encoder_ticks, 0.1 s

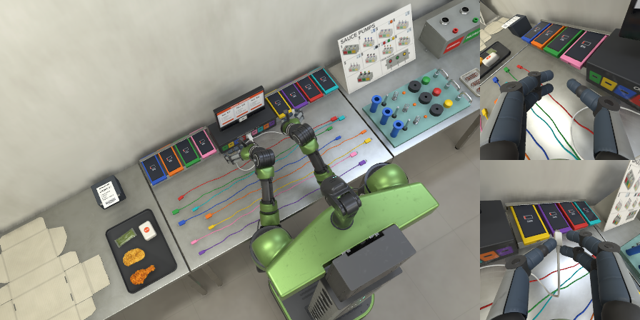R joints -10 17 122 -2 -88 93, 654 -217 923, 67 -55 -50, -40 -83 39, 9, tips 0 -14 146, 12 18 146, -12 6 142. L joints -25 18 113 -23 -83 117, 637 138 892, 53 68 -51, 61 -72 -34, 20, tips 0 19 145, 12 -18 147, -12 -17 146. Torso joints 434. Base. Camera -217 350 2608, 42 -13 -90, -47 -88 -10
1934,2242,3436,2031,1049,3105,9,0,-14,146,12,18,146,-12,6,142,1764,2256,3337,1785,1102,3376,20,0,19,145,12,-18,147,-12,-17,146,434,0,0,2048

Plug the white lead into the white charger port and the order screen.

1874,2259,3415,2051,1053,3089,0,0,-1,141,12,18,146,-12,-21,122,1805,2266,3323,1720,1076,3438,20,0,20,145,12,-18,147,-12,-18,147,434,0,0,2048
